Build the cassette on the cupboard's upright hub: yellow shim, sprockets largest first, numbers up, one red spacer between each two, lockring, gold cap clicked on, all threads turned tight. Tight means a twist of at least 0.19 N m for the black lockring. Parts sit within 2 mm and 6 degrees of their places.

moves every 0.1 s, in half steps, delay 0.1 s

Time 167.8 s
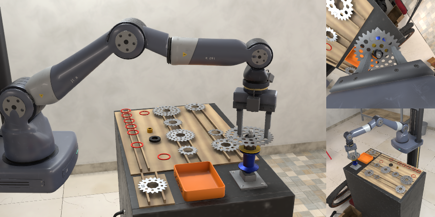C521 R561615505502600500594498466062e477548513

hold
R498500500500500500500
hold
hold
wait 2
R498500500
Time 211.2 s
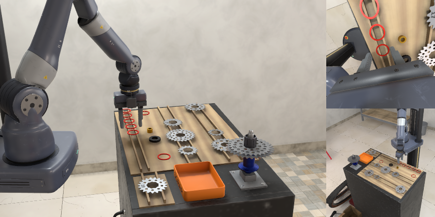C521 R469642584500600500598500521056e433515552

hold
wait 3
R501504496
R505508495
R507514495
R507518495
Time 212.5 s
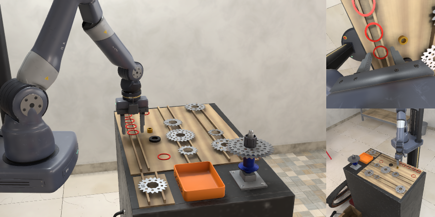C521 R470647583500600500598500521056e436517554

hold
R500500498
hold
hold
hold
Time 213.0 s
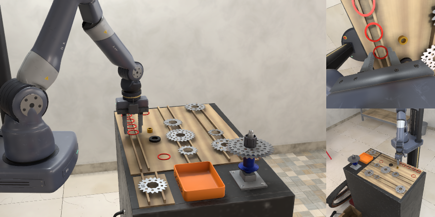C521 R470647583500600500598500521042e436517554

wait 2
R500482498
R503464495
R519444482
R537434467
R558444449
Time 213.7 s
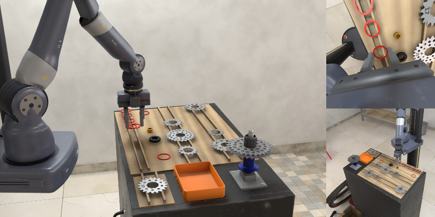C521 R474637579500600500598500521042e432513547

R574460436
R581472431
R583474428
R582474426
R581472429
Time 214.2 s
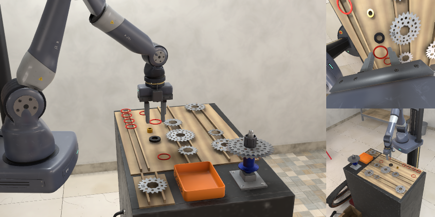C521 R496628560500600500598500521042e438513537

R581474429
R581474429
R581474431
R581474431
R583474428
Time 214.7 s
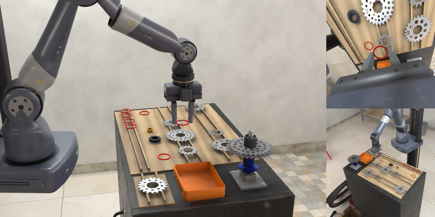C521 R518621541500600500598500521042e448518529

R579474429
R581472429
R579472431
R579472431
R581472429
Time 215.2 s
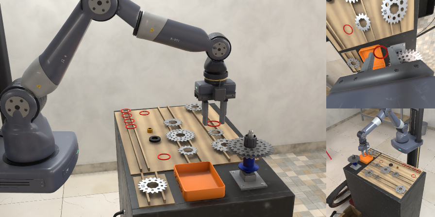C521 R540613522500600500598500521042e461527521

R579472429
R576474434
R563484444
R546500459
R523514482
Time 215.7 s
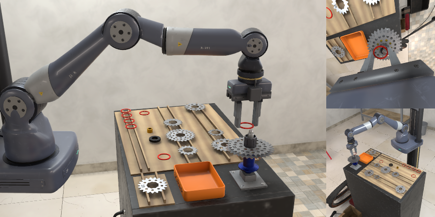C521 R557609507499600500598501521042e473542515

R507524493
R498520498
R498514500
R498506500
R498504500502500500500
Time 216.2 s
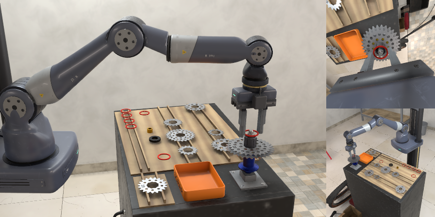C521 R559613505500600500598500521042e476547514

hold
hold
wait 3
R498500500
R498502500
R498504500
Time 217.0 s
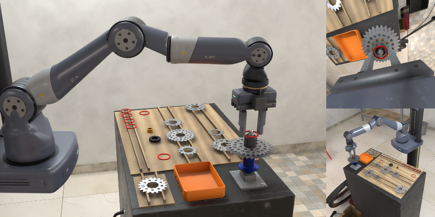C521 R560614505500600500598500521042e476547513

R498508500
R498510500
R496510499
R498508498
R498508498
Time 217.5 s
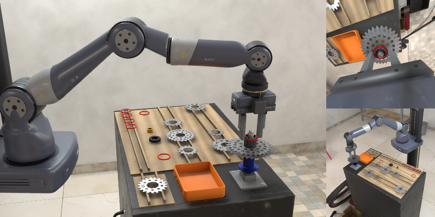C521 R559617505500600500598500521042e476547513

R498508500
R498508500
R498510500
R498510498
R498510498
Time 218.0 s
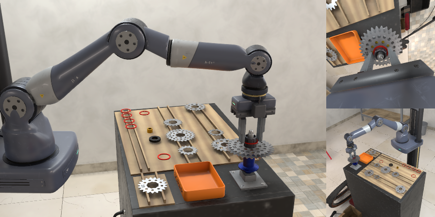C521 R560620505500600500598500521042e477548513

R498508498
R498508500
R498508500
R498508500
hold
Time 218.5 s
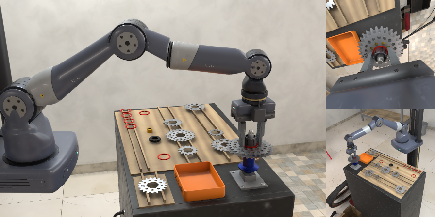C521 R560622505500600500598500521042e477549513

hold
hold
R498498498500500500514
hold
hold
hold
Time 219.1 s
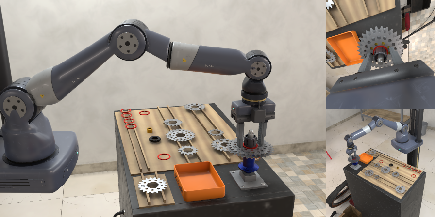C521 R560623505500600500598500521056e477549513

hold
hold
R498484500
R496466501
R496444503
R493432507500500500540
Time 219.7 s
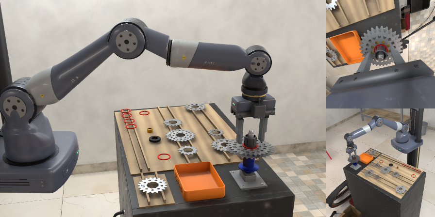C521 R559616506500600500598500521056e476547514

R480452526500500500540
R464482547500500500540
R451508566500500500540
R445522577500500500533
R442528583
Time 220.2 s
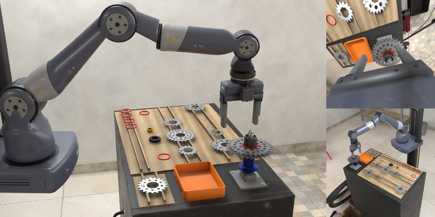C521 R550613519500600500598500521095e468535520

R440526584
R440526584
R441528582
R441528582
R439528582500502500500
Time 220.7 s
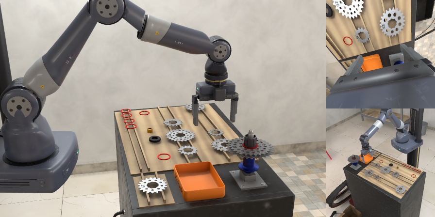C521 R535621542500600500598500521110e460527531

R439526582
R439528582500500500500
R439526582
R443528579
R445536577
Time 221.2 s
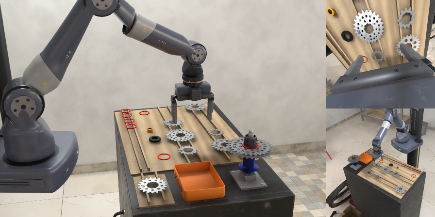C521 R521628563500600499598500520110e454524539

R449544568
R465548545
R481546522
R493534507
R496522501
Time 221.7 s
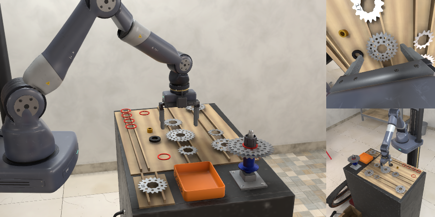C521 R512641576500600500598500520110e455528549

R498510498
R497506496
hold
hold
hold
